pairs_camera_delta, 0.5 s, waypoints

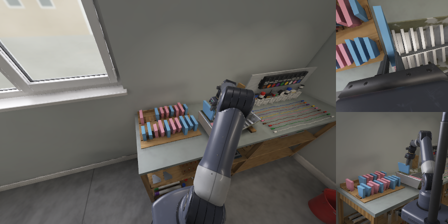R 340 -24 846, -7 57 82, 96 -17 20, 18. Base. Camera 760, 0 -76 -65

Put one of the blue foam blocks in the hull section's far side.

position x=-1 y=+50 z=+37 grip=-2 | base forward=+0 left=+0 turn_left=+0.0
